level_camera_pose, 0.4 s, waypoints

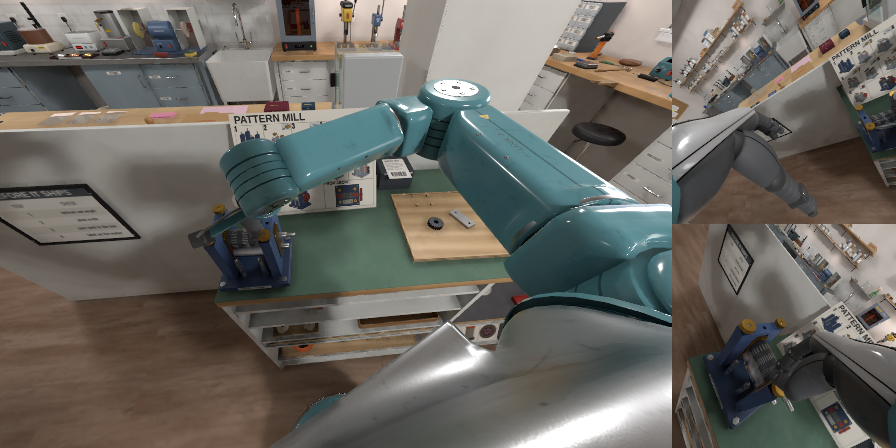R -154 348 288, -1 100 0, -52 -1 85, 0, tips 26 49 119, 25 56 125, 8 61 126. L -375 62 111, 0 100 0, 50 0 -87, 96, tips 15 12 123, 21 -106 124, 4 -106 125. Base. Head -30 48. Camera 1383, 0 74 67, 100 0 0
R461587322499600500448499585000t500500500i500500500m500500500 L406515278500600500550500413096t500500500i500500500m500500500 B500500500 E500500

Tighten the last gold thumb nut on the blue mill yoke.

R462587322499600500448499585000t493515493i495485494m497482491 L407515278500600500550500413096
